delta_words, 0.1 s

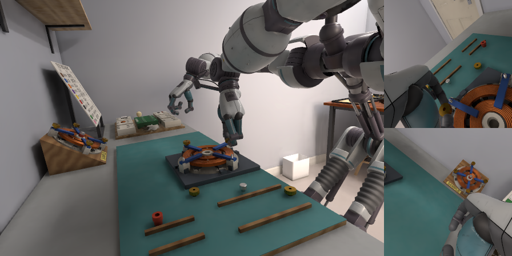R -68 191 1048, 0 100 -1, -88 0 -48, 17, tips 24 32 133, 26 85 135, 9 55 92. L 100 222 630, 0 100 0, -10 0 100, 10, tips 24 -36 133, 26 -76 135, 9 -56 78. Base. Camera 313, -2 25 97, 100 9 0

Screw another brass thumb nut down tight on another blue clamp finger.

R right 0 tipaway 0 open 1t499500500i500500500m500500499 L right 1 up 1 away 36 ccw 8 tipright 1 close 10t501493497i501507497m500500500 B500500500
